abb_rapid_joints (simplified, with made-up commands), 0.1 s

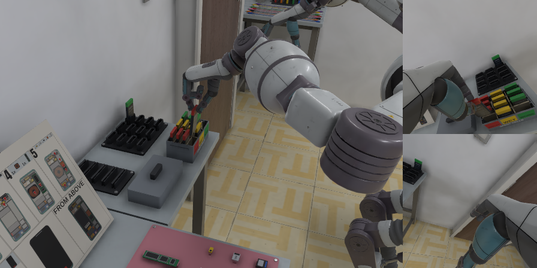R joints 140 36 -81 130 72 -98 91, 602 -5 240, 0 0 -100, 100 0 0, 119, tips 21 -14 152, 30 130 154, 6 130 155. L joints 13 97 32 129 57 -74 72, 652 450 185, 15 6 -99, -90 -40 -16, 0, tips 22 -45 153, 24 -70 155, 9 -55 79. Torso joints 287. Base. Camera 84 1313 738, 45 -72 -53, -83 -55 4
T_ROB_R: MoveAbsJ [139.6,36.2,-81.1,129.5,72.4,-97.8,90.7], v10, fine, tool0;
T_ROB_R: g_MoveTo 119.0;
T_ROB_R: Set_thumb [21.3,-13.5,151.9];
T_ROB_R: Set_index [30.0,129.6,153.6];
T_ROB_R: Set_middle [5.7,130.3,154.5];
T_ROB_L: MoveAbsJ [12.5,97.2,31.6,129.3,56.7,-74.5,72.4], v10, fine, tool0;
T_ROB_L: g_MoveTo 0.0;
T_ROB_L: Set_thumb [21.6,-45.4,152.9];
T_ROB_L: Set_index [24.3,-70.1,155.0];
T_ROB_L: Set_middle [8.8,-55.1,79.3];
Set_torso [286.7];
Set_base [0.0,0.0,0.0];

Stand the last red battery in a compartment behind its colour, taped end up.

T_ROB_L: MoveAbsJ [12.2,97.3,31.4,129.2,56.5,-74.3,72.6], v20, fine, tool0;
T_ROB_L: Set_thumb [22.5,-52.7,150.9];
T_ROB_L: Set_index [25.4,-64.1,153.3];
T_ROB_L: Set_middle [8.8,-55.1,79.1];
Set_base [-0.2,0.0,0.0];
